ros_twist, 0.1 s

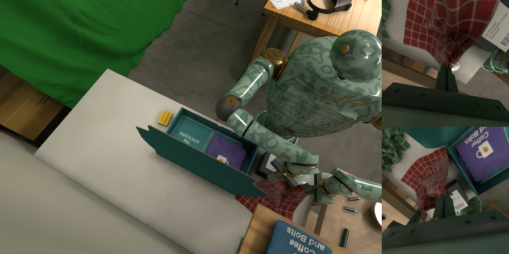R 455 -20 1007, 0 -1 -100, -39 -92 0, 2. L 423 149 922, 0 0 -100, -96 -27 0, 2. Base. Camera 771 -256 1864, -35 -17 -92, -48 88 2

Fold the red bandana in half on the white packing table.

right_twist: {linear: {x: -0.011, y: -0.023, z: 0.018}, angular: {x: 0.02, y: 0.00, z: 0.48}}
right_gripper: {position: 0.004}
left_twist: {linear: {x: 0.027, y: 0.068, z: 0.116}, angular: {x: -0.01, y: 0.04, z: -0.32}}
left_gripper: {position: 0.000}
cmd_vel: {linear: {x: 0.000, y: 0.000}, angular: {z: 0.00}}
